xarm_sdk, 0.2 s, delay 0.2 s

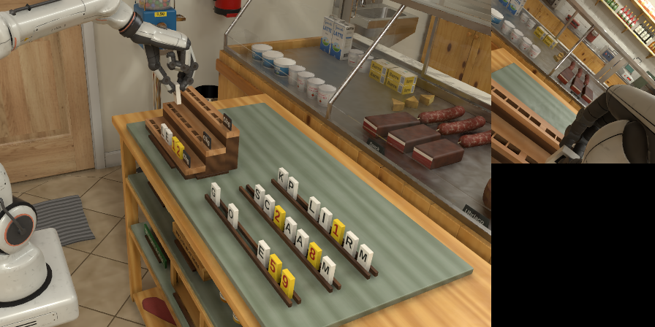R 539 196 255, 20 -10 -98, 98 2 20, 7, tips 22 52 177, 33 80 178, 8 79 178, -15 60 79, -31 59 72. Base. Camera 86 -1033 784, 42 75 -51, 89 -45 6
arm.set_servo_cartesian([538.7, 195.7, 255.3, 168.5, 5.6, 89.8])
arm.set_gripper_position(42)
arm.move_thumb(21.8, 51.6, 176.9)
arm.move_index(33.1, 80.3, 177.5)
arm.move_middle(8.3, 78.9, 177.6)
arm.move_ring(-14.6, 60.3, 79.5)
arm.move_little(-31.2, 59.1, 72.2)
base.move(0.0, 0.0, 0.0)

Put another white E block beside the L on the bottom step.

arm.set_servo_cartesian([534.8, 292.0, 247.9, 169.3, 6.0, 90.1])
arm.set_gripper_position(0)
arm.move_thumb(21.8, 71.6, 169.9)
arm.move_index(32.3, 72.0, 174.9)
arm.move_middle(8.1, 69.4, 173.1)
arm.move_ring(-14.9, 60.7, 79.1)
arm.move_little(-30.5, 59.0, 72.2)
